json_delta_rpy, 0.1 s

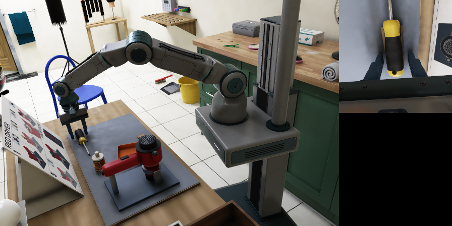R 696 -146 30, -1 0 -100, 97 24 -1, 48. Base. Camera 514 949 647, -18 -86 -48, -96 25 -9

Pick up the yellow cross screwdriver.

{"arm": {"position": {"x": -0.2, "y": 0.0, "z": -2.3}}}
